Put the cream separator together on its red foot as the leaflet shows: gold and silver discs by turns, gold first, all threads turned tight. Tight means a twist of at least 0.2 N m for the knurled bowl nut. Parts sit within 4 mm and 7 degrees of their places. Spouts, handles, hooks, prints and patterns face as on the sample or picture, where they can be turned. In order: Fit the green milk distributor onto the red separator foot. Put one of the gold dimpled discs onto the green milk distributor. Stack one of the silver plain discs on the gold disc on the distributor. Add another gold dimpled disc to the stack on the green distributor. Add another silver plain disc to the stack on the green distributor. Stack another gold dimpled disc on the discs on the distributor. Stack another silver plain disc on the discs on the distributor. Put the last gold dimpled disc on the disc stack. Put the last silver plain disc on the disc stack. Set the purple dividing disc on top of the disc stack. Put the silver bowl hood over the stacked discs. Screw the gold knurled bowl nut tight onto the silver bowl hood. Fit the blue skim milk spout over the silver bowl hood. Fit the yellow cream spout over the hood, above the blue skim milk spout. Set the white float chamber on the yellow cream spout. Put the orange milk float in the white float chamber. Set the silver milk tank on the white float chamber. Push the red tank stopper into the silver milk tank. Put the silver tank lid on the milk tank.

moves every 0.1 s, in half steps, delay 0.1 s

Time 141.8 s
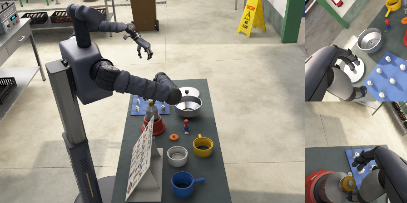C533 R475778674500600500430500571053t512509624i524577626m507577625r490541566l479539560e510713584 L469741754499600497410500543047t515485624i524422626m506422626r490460566l479461560e373677753

R480500490t505504500
R477500500t503506500
R479500506t501506500
R480500513t499507500
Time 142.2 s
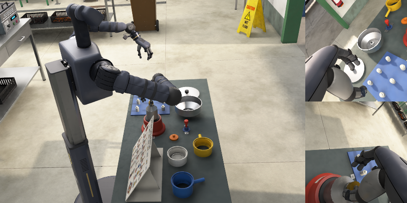C533 R471779673500600500430500571052t519510625i524577626m507577625r490541566l479539560e510713582 L469741754499600497410500543047t515485624i524422626m506422626r490460566l479461560e373677753

R485500519t498507500
R495500524t496507500
R505500526t494507499
R515502523t492504499
